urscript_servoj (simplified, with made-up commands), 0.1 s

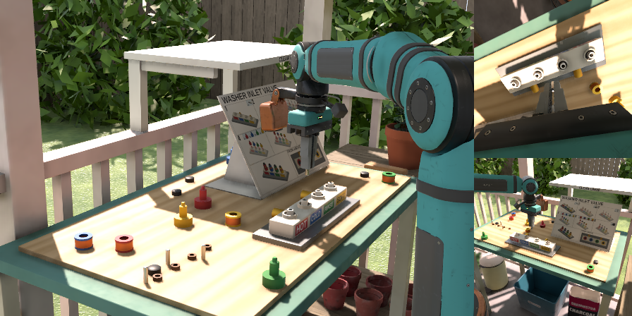R joints 18 0 96 0 84 -38, 632 -183 146, -1 1 -100, -34 94 1, 6. Base. Camera -384 609 517, 83 -49 -27, -51 -86 2
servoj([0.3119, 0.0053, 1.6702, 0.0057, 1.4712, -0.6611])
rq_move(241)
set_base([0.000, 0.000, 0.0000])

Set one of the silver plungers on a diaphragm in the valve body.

servoj([0.3639, 0.0386, 1.6537, -0.0018, 1.4530, -0.7132])
rq_move(247)
